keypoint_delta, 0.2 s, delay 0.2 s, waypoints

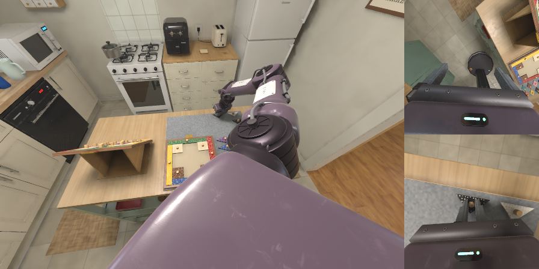R 123 681 712, -13 94 31, 93 0 38, 15. L -504 267 -16, 0 100 0, 55 0 84, 110. Base. Head -57 52. Camera 719, 0 79 61, 100 0 0

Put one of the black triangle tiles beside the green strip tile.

R500500499507500503493500498 L500500498500500501500500501 B500500500
